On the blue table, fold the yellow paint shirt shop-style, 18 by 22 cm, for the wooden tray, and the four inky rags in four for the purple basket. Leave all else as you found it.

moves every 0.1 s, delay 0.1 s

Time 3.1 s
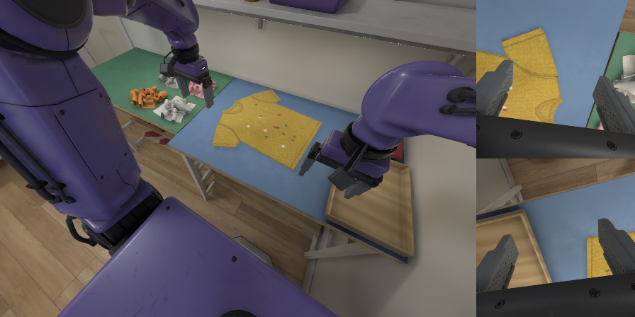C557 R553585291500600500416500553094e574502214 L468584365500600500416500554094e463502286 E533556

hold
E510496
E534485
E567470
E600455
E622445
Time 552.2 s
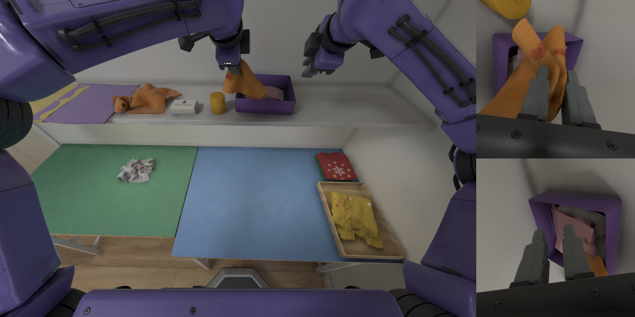C551 R551543370499573568491568427020e608547288 L500543373512573567503432573020e431521284 E500550

R500492496
hold
hold
hold
hold
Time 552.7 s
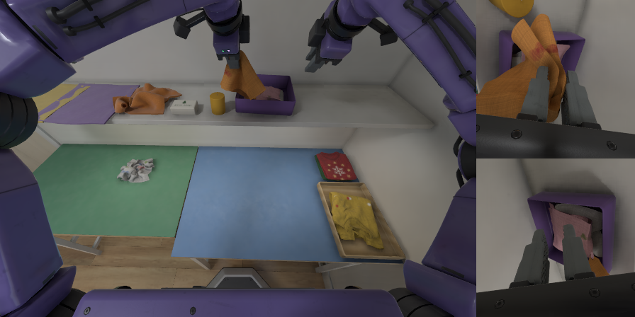C551 R551542369500575566491566425020e607545287 L500541372511575565503434575020e432521283 E500550

L500500500
hold
hold
hold
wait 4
L500500500500500500490
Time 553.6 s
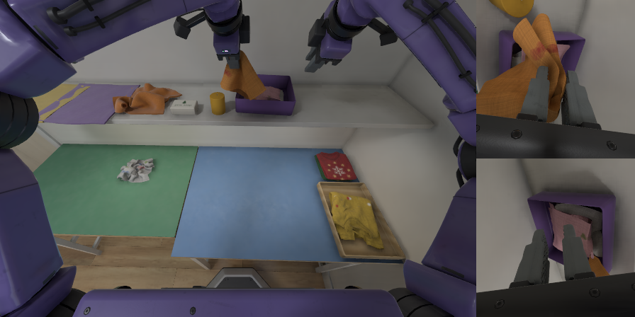C551 R551542369500575566491566425020e607545287 L500541372511575565503434575020e432521284 E500550

L500500500500500500490
L500500500500500500491
L500500500500500500495
hold
hold
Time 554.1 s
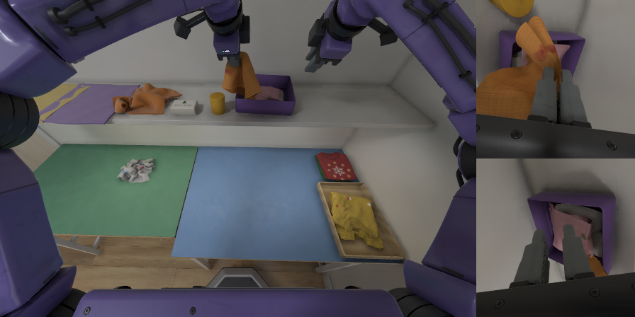C551 R551542369500575566491566425020e607545287 L500541372511575565503435575007e432521284 E500550

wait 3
R499498493500500502540e502502499 L501492498
R498497485499501504540e506502495 L502484497
R497495473499502507540e511500490 L503473495
R497493464499503509500e515497485 L505466493
R496492459499504511500e517497482 L505465492
R495493458499504513500e517498481 L504468491500501501500
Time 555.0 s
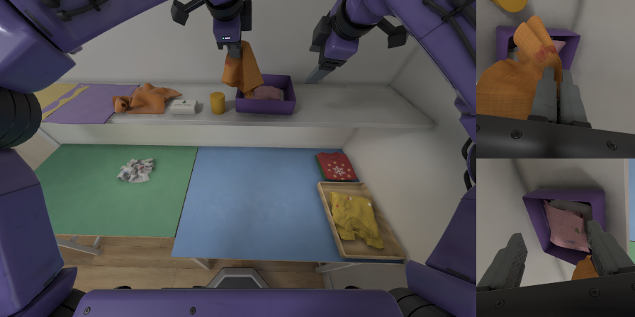C551 R550540359495575566483564425072e611545283 L501531371511575565503435576007e436519282 E500550

R494495462498504514500e516499482 L501478491500502505500
R493497468498504514500e514500484 L499486492499504510500
R491498473497505514500e512501487 L497493492499505514500
R490499476498505515500 L497496492498506516500
R489498478498505515500 L496497492498506517500
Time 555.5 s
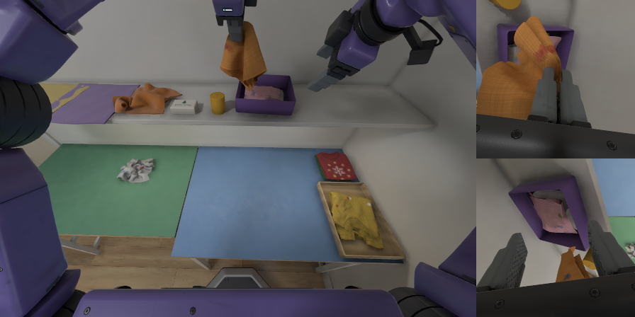C551 R548538347485575565468559426072e617545277 L501525368506577564513436576007e442518281 E500550

R487499479498504515500 L496498492498506517500
R486498481498504514500 L496498492498506517500
R485499482498504514500 L496498492498506516500
R484499484498505514500 L496498492498506516500
R484499485498505515500 L495498492498506516500
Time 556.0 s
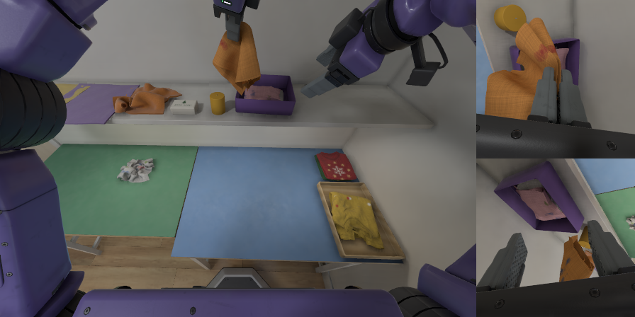C551 R542538338474572565451547427072e619546274 L499524364492579561536445575007e447517280 E500550

R484498487498505515500 L495499492498506517500
R483498488499504515500 L496499492498506517500
R483499490499504514500e502505500 L496499492498506517500
R483499491499504514500 L496499492498506516500
R482499492498504513500 L496500492498506516500
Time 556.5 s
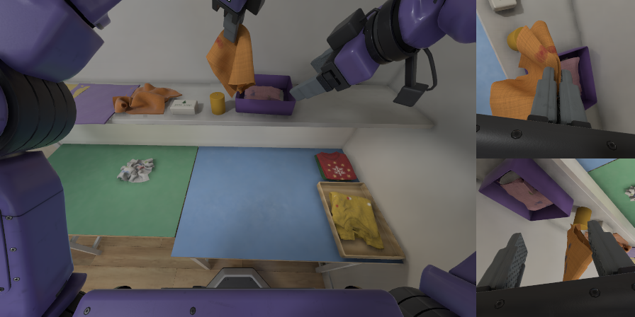C551 R536537334465567565439536430072e621547273 L498524361480577560552456573007e451517279 E500550

R481499492498504513500 L495500492498506516500
R480499492499504513500 L495500492498506517500
R479499493499504513500 L496500492498506517500e503499499
R478499494499504513500 L496500492498506517500e502499499
R477499495499504513500 L497501492498506517500e501499499
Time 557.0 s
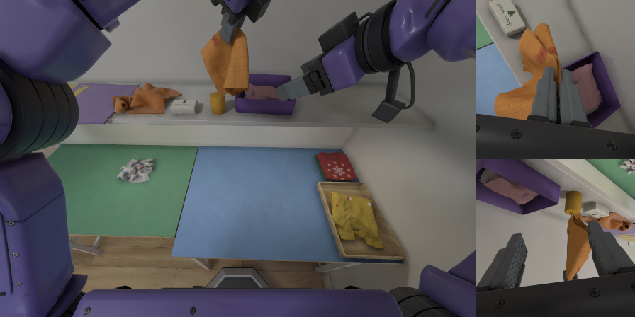C551 R528537331457561566429523433072e620546273 L496524358468573560566472569007e452516278 E500550

R476500496499504513500 L496501493498506517500
R475500496499504513500 L496501493498506516500
R474500497499504513500 L496501492498506516500
R474500498499503513500e492499509 L496501492498506516500
R477500499499503511500e493500509 L497501493498505514500
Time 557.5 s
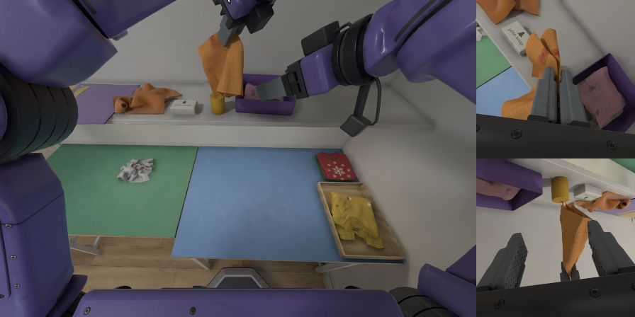C551 R519537329451554568422508438072e618545275 L495525355457566562577490564007e452515276 E500550

R482500500499502509500 L498501495499504511500
hold
R495500500
R498500500
hold
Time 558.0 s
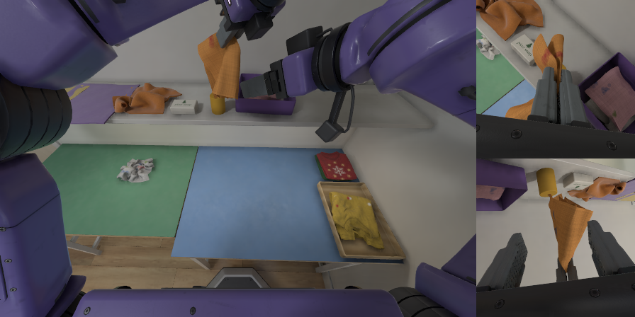C551 R513537329447550569421500439072e616545277 L494524353452562563580500560007e452515276 E500550

hold
hold
R500501501502500502500 L499499501502500502500
R499503501505500504500 L499498502504500504500
R499506502508500506500 L498497503508500506500
R498507504511501508500 L498496504510500508500
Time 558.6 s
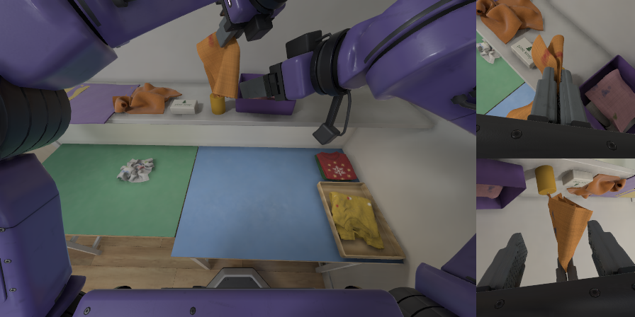C551 R513538330445544571420500439072e618547277 L494524354450556566580500560007e452514275 E500550

R497509505512501509500 L497496504512500509500
R496509506513500509500 L497496505513500510500
R495510507513500509500 L497496505513500510500
R494510508513500510500 L497495505513500510500
R493511510513500510500 L498495505513500509500e498499500
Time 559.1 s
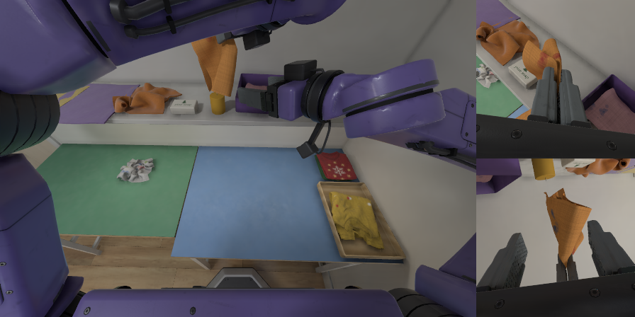C551 R511541332442525577420500440072e621553276 L493522356444539573580500561007e452513274 E500550

R492511511513499510500 L498496505513500509500
R492510510511499508500 L498497504511500508500
R493507508509500506500 L498498504508500507500
R495504505 L499498502505500504500
R497502502503500502500
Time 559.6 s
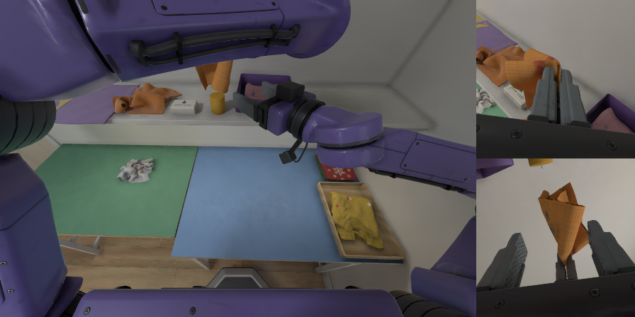C551 R508545336440508580420500440072e622560278 L492521358441522578579500561007e451513274 E500550

hold
R500500500
hold
hold
hold
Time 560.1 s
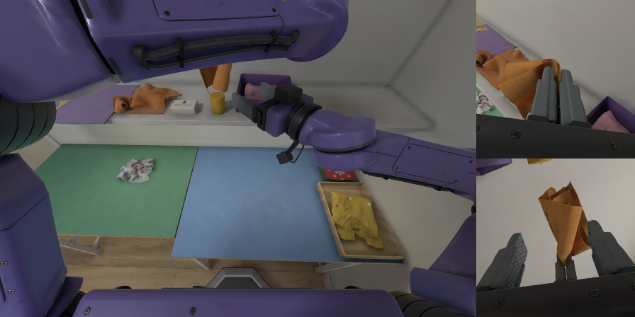C551 R508545337440507580420500440072e622560278 L492521358441521578579500561007e452513274 E500550

hold
hold
hold
hold
hold
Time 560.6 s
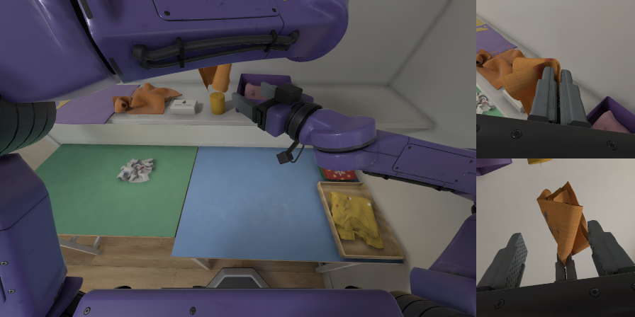C551 R508545337440507580420500440072e622560278 L492521358441521578579500561007e452513274 E500550

hold
hold
hold
hold
hold
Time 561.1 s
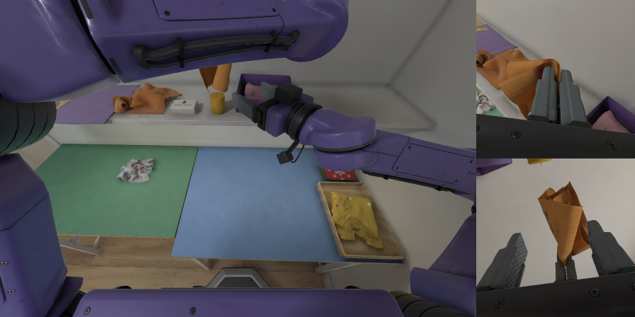C551 R508545337440507580420500440072e622560278 L492521358441521578579500561007e452513274 E500550

hold
hold
hold
R500502499499500499500 L499500500501499497500
R501504498498500498500 L499500500502498493500
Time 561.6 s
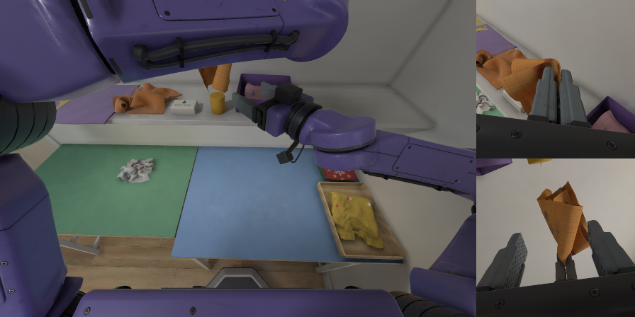C551 R508545337440507580420500440072e622560278 L492521358441521578579499561007e452513274 E500550

R502506497496500497500 L499500499503497489500
R503507496495500496500 L500500499504496485500
R504507495495500496500 L500499499505495483500
R504507494494500496500e502499497 L500499499505495482500
R504505494494500496500 L500499500505495481500
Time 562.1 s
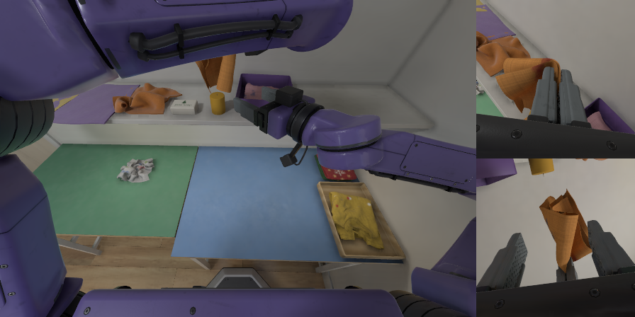C551 R509548335440515579420500440072e623559277 L492521358441528576574481565007e453513273 E500550

R504504494494499495500 L500500500505495481500e499500500
R504503494494499495500 L500500500505494482500
R505501494494500495500 L500500500505493482500
R505500494494500496500 L500500500505493482500
R505499493495500496500 L500499499505493482500
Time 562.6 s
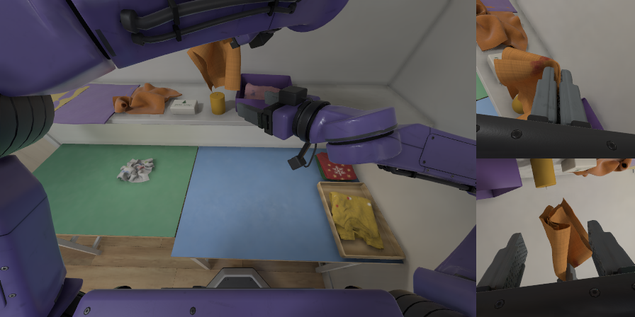C551 R511549333441525577421500439072e623558275 L492521358443538573561459568007e453513272 E500550

R505498493495500496500 L500500499505493482500
R505497493495500496500 L499500500505492483500
R504497494495500497500 L499500500504493485500
R503497495496500497500 L500500500503495488500
R502498497
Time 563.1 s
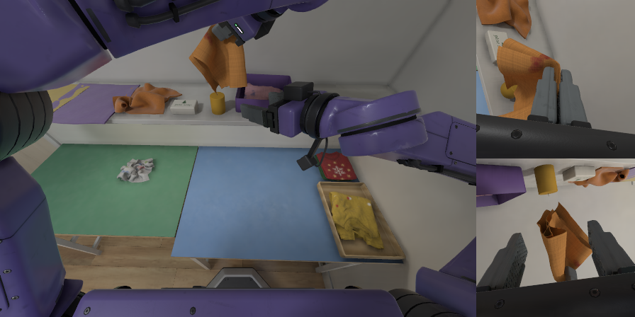C551 R513548330442533575421500439072e623555274 L492521358446546571543443570007e454512271 E500550

hold
hold
hold
hold
hold
hold
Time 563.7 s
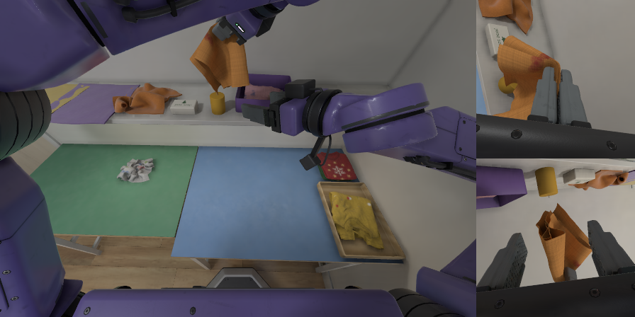C551 R513548330443534575421500439072e623555273 L492521358447547570541441570007e454512271 E500550

hold
hold
hold
hold
hold
hold
